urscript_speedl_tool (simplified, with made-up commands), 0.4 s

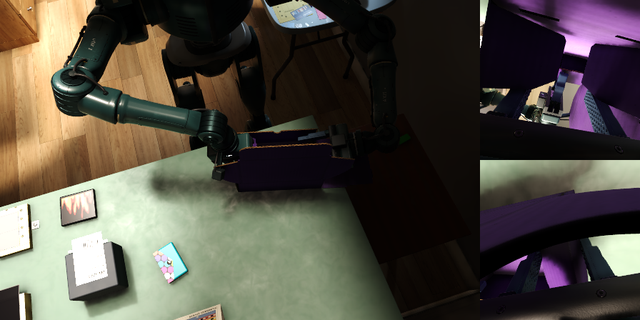R -42 903 372, 29 96 -4, -96 28 -5, 51. L 123 888 393, -95 31 -3, 3 1 -100, 69. Base. Camera 1259, -5 92 39, 100 6 0

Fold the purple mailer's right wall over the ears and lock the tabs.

right: speedl(in_tool([-0.009, 0.017, 0.034, -0.56, 0.47, -0.07]), a=5)
right: rq_move(181)
left: speedl(in_tool([-0.005, 0.000, -0.003, 0.00, 0.00, 0.00]), a=5)
left: rq_move(94)
set_base([0.000, 0.000, 0.000])
